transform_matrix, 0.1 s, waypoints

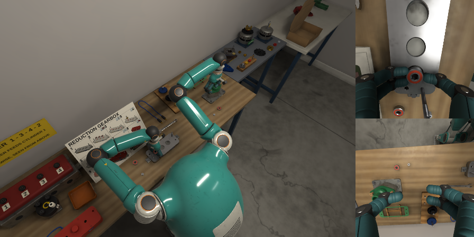R 360 -499 257, 0 0 -100, 0 100 0, 42, tips 0 -30 130, 12 29 131, -12 29 131. L 366 -22 24, -1 0 -100, -100 0 1, 25, tips 0 23 130, 12 -19 130, -12 -19 130. Base. Camera -140 294 1195, 42 -41 -81, -68 -73 2
right matrix: -1.000 0.000 0.000 0.360 0.000 1.000 0.000 -0.499 0.000 0.000 -1.000 0.257; gripper: 0.042; thumb: 0.000 -0.030 0.130; index: 0.012 0.029 0.131; middle: -0.012 0.029 0.131
left matrix: -0.002 -1.000 -0.009 0.366 -1.000 0.002 -0.003 -0.022 0.003 0.009 -1.000 0.024; gripper: 0.025; thumb: 0.000 0.023 0.130; index: 0.012 -0.019 0.130; middle: -0.012 -0.019 0.130
base: 0.000 0.000 0.000

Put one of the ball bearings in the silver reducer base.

left matrix: 0.007 -1.000 -0.002 0.365 -1.000 -0.007 0.004 -0.022 -0.004 0.002 -1.000 0.020; gripper: 0.027; thumb: 0.000 0.025 0.130; index: 0.012 -0.021 0.130; middle: -0.012 -0.020 0.130
